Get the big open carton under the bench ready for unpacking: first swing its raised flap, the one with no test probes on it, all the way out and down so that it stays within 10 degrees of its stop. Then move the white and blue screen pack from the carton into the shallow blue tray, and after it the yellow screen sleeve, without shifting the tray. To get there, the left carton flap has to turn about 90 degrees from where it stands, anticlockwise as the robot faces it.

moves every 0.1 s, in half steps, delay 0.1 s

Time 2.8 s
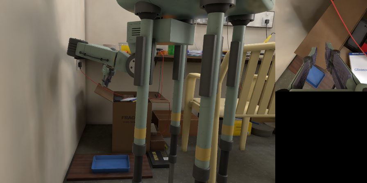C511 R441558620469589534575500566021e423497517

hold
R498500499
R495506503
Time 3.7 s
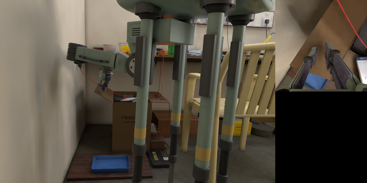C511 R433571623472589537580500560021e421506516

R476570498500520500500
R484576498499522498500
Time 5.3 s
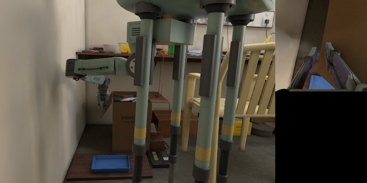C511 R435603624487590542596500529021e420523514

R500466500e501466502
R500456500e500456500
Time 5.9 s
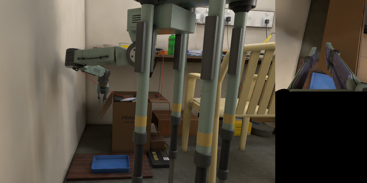C511 R435588624487590542596500529021e420508514

R500456500e500456500
R500458500e500458500
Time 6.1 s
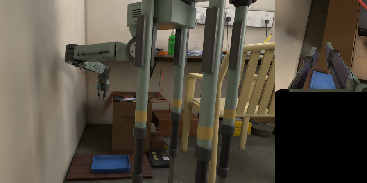C511 R435583624487590542596500529021e420503514

R500458500e500458500
R500460500e500458500
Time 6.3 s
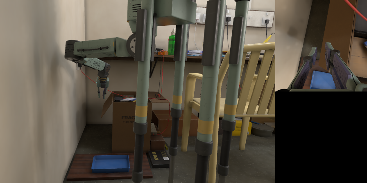C511 R435578624487590542596500529021e420498514

R500460500e501460502
R502456501e501458502
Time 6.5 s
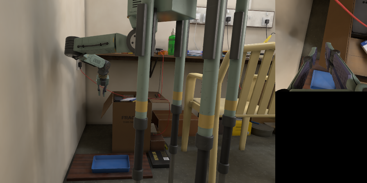C511 R435574624487590542596500529021e420494514

R502458501e501458502
R500466500e501460502
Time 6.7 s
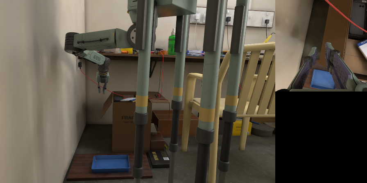C511 R435569624487590542596500529021e420489514

R498480499e501474502
hold
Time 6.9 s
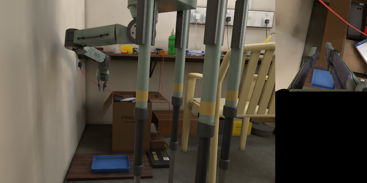C511 R435567624487590542596500529021e420487514

hold
R500498500
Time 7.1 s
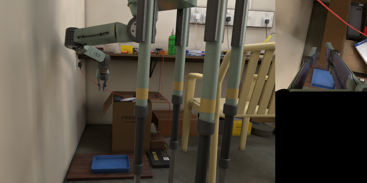C511 R435567624487590542596500529021e420486514

hold
hold
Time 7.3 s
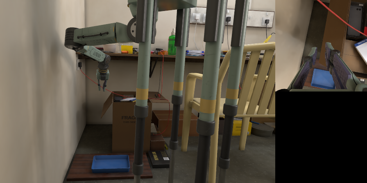C511 R435566624487590542596500529021e420486514

R527502501499494498540
R558502501498486493540
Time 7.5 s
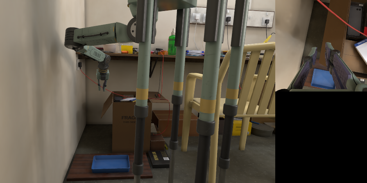C511 R437566624487590542595500531023e421486515

R576504502496482493540
R576504504496482493540
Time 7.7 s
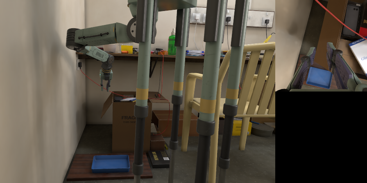C511 R445567624487591540593497537037e422487518

R579506507496482491540
R581506508496482491540
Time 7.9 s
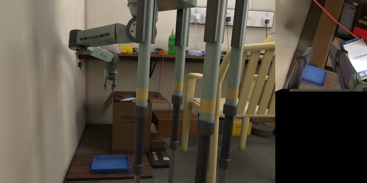C511 R453567625487592538590495543054e424488522

R579506507496482493540
R576504509498482493540
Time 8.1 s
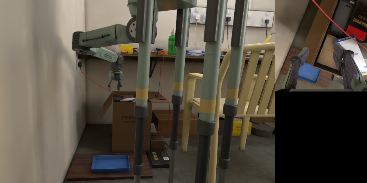C511 R462568626487593535587493549072e427490527

R578504509498482491532
R576504510496482491500
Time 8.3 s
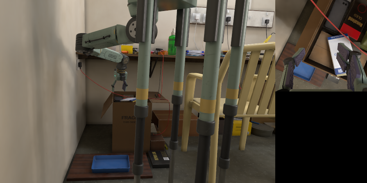C511 R470568627488593534583491555090e430491531

R575504512496482493500
R575504514496482493500
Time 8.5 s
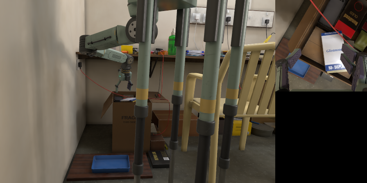C511 R479569628488594532578489561104e434493536

R565504512498484493500
R551504510500488494500
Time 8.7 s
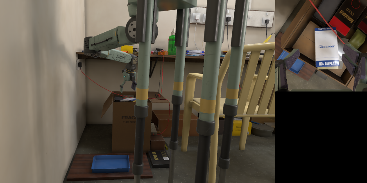C511 R486569629489595530574488566104e438494541

R529502506
hold
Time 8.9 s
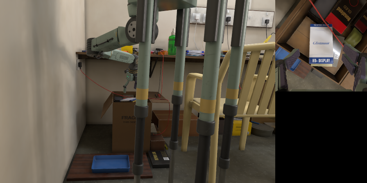C511 R490570630489595530572487568104e440495543

R500500500500500500500
hold
R500502500498500499500
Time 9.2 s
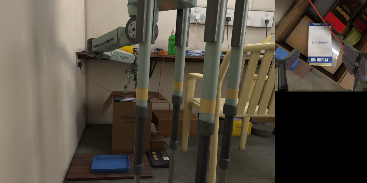C511 R490570630489595530572487568104e441495543

R497514503493502494500
R495530505487502488500
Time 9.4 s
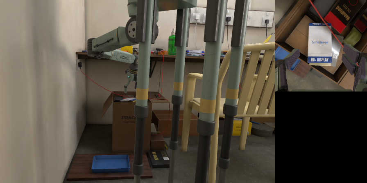C511 R490570630490595529572487568104e441495543

R495546505483502485500
R496550505483504485500
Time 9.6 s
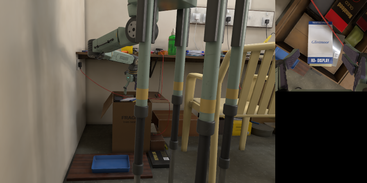C511 R489574631495597523572487569104e443499543

R501548502490502491500
R504540501497500497474
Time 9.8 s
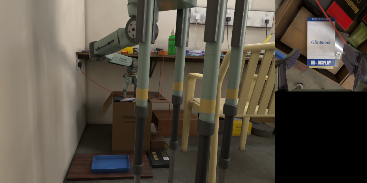C511 R489580631501599517572488568104e445502544

R504524499
R502510501
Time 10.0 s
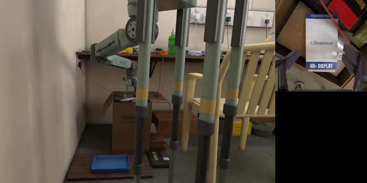C511 R489583631501599516572488568104e445503544

R500502500500500500500
hold
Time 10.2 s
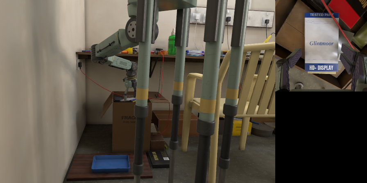C511 R489585631501599517572488568089e446503545

hold
hold
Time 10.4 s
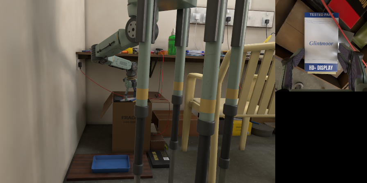C511 R489584631501599516572488568085e446503545

hold
R498494499500500500490
